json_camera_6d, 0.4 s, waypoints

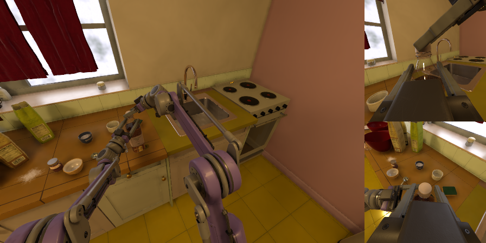R -282 -46 753, -78 30 55, 31 -58 75, 49. L -281 -8 795, 23 -72 65, 97 15 -18, 62. Camera 698, 0 -79 -61
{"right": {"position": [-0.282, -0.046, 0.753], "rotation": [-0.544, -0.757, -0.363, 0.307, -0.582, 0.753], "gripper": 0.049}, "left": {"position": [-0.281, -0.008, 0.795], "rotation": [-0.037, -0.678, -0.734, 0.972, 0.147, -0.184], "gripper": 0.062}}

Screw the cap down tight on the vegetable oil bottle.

{"right": {"position": [-0.282, -0.046, 0.754], "rotation": [-0.544, -0.758, -0.361, 0.307, -0.579, 0.755], "gripper": 0.029}, "left": {"position": [-0.281, -0.008, 0.796], "rotation": [-0.036, -0.678, -0.734, 0.972, 0.147, -0.184], "gripper": 0.056}}
